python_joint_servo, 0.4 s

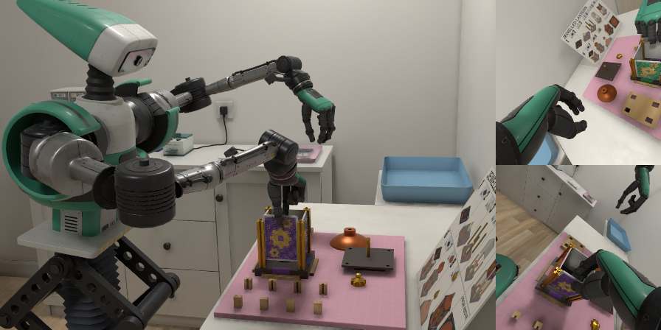R joints 90 33 -84 100 105 -58 -30, 440 46 152, -4 5 -100, -3 100 5, 0, tips 15 39 125, 24 53 126, 6 54 126, -10 41 60, -22 40 54. L joints 141 88 -118 104 103 -69 -14, 478 390 267, 0 1 -100, -87 49 1, 17, tips 15 -31 125, 23 -62 125, 7 -63 126, -10 -40 66, -21 -39 60. Torso joints 241. Base. Camera 700 -1192 585, -25 94 -24, 97 25 -4
right.servo_j([1.568, 0.580, -1.467, 1.745, 1.829, -1.012, -0.529])
right.gripper.move(0.000)
right.move_thumb(0.015, 0.039, 0.125)
right.move_index(0.024, 0.053, 0.126)
right.move_middle(0.006, 0.054, 0.126)
right.move_ring(-0.010, 0.041, 0.060)
right.move_little(-0.022, 0.040, 0.054)
left.servo_j([2.467, 1.535, -2.056, 1.815, 1.799, -1.213, -0.239])
left.gripper.move(0.017)
left.move_thumb(0.015, -0.031, 0.125)
left.move_index(0.023, -0.062, 0.125)
left.move_middle(0.007, -0.063, 0.126)
left.move_ring(-0.010, -0.040, 0.066)
left.move_little(-0.021, -0.039, 0.060)
torso.move(0.241)
base.move(0.000, 0.000, 0.000)

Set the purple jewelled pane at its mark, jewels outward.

right.servo_j([1.556, 0.581, -1.497, 1.741, 1.822, -0.980, -0.546])
right.move_thumb(0.015, 0.043, 0.123)
right.move_index(0.022, 0.050, 0.125)
right.move_middle(0.006, 0.052, 0.125)
right.move_little(-0.021, 0.040, 0.054)
left.servo_j([2.465, 1.535, -2.058, 1.815, 1.799, -1.210, -0.240])
left.gripper.move(0.016)
left.move_ring(-0.010, -0.040, 0.065)
left.move_little(-0.022, -0.039, 0.060)
torso.move(0.242)
